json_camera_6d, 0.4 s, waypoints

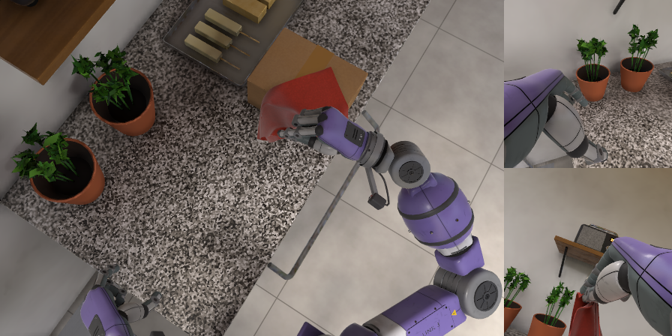R 59 -62 808, -87 -7 48, -38 -51 -77, 0, tips 9 42 125, 17 48 125, 6 45 63, -10 43 56. L -201 197 769, 24 -19 95, 85 52 -11, 48, tips 15 -4 125, 15 -90 126, 6 -44 74, -10 -40 66. Camera 1023, 0 -28 -96
{"right": {"position": [0.059, -0.062, 0.808], "rotation": [-0.304, 0.856, -0.419, -0.381, -0.513, -0.769], "gripper": 0.000, "thumb": [0.009, 0.042, 0.125], "index": [0.017, 0.048, 0.125], "middle": [0.006, 0.045, 0.063], "ring": [-0.010, 0.043, 0.056]}, "left": {"position": [-0.201, 0.197, 0.769], "rotation": [0.471, -0.833, -0.291, 0.848, 0.518, -0.112], "gripper": 0.048, "thumb": [0.015, -0.004, 0.125], "index": [0.015, -0.090, 0.126], "middle": [0.006, -0.044, 0.074], "ring": [-0.010, -0.040, 0.066]}}

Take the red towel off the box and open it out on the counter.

{"right": {"position": [0.019, -0.063, 0.772], "rotation": [-0.287, 0.711, -0.642, -0.381, -0.700, -0.604], "gripper": 0.000, "thumb": [0.017, 0.059, 0.119], "index": [0.020, 0.034, 0.118], "middle": [0.006, 0.045, 0.063], "ring": [-0.010, 0.042, 0.056]}, "left": {"position": [-0.201, 0.193, 0.768], "rotation": [0.464, -0.827, -0.318, 0.848, 0.518, -0.108], "gripper": 0.047, "thumb": [0.015, -0.005, 0.125], "index": [0.015, -0.090, 0.126], "middle": [0.006, -0.044, 0.073], "ring": [-0.010, -0.040, 0.066]}}
